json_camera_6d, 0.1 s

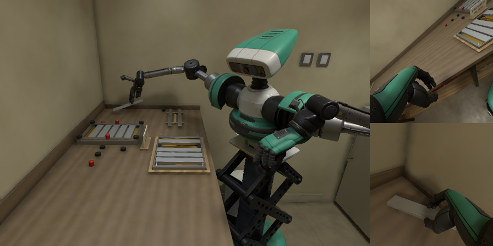R -361 -147 1618, -22 92 32, -27 -37 89, 28, tips 16 26 124, 24 66 125, 7 72 126, -10 42 56, -22 42 51. L 244 133 691, -2 92 38, 100 0 5, 16, tips 15 -31 125, 23 -61 126, 7 -62 126, -10 -40 66, -21 -39 59. Base. Camera 573, 3 -93 -38
{"right": {"position": [-0.361, -0.147, 1.618], "rotation": [-0.937, -0.112, -0.330, -0.268, -0.375, 0.888], "gripper": 0.028, "thumb": [0.016, 0.026, 0.124], "index": [0.024, 0.066, 0.125], "middle": [0.007, 0.072, 0.126], "ring": [-0.010, 0.042, 0.056], "little": [-0.022, 0.042, 0.051]}, "left": {"position": [0.244, 0.133, 0.691], "rotation": [-0.043, -0.384, 0.922, 0.999, -0.002, 0.046], "gripper": 0.016, "thumb": [0.015, -0.031, 0.125], "index": [0.023, -0.061, 0.126], "middle": [0.007, -0.062, 0.126], "ring": [-0.010, -0.040, 0.066], "little": [-0.021, -0.039, 0.059]}, "base": [0.000, 0.000, 0.000]}

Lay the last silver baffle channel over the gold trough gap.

{"right": {"position": [-0.353, -0.153, 1.601], "rotation": [-0.909, -0.079, -0.410, -0.357, -0.360, 0.862], "gripper": 0.013, "thumb": [0.015, 0.037, 0.121], "index": [0.023, 0.064, 0.125], "middle": [0.006, 0.063, 0.123], "ring": [-0.010, 0.042, 0.057], "little": [-0.021, 0.041, 0.052]}, "left": {"position": [0.243, 0.133, 0.691], "rotation": [-0.043, -0.384, 0.922, 0.999, -0.002, 0.046], "gripper": 0.016, "thumb": [0.015, -0.031, 0.125], "index": [0.023, -0.061, 0.126], "middle": [0.007, -0.062, 0.126], "ring": [-0.010, -0.040, 0.066], "little": [-0.021, -0.039, 0.058]}, "base": [0.000, 0.000, 0.000]}
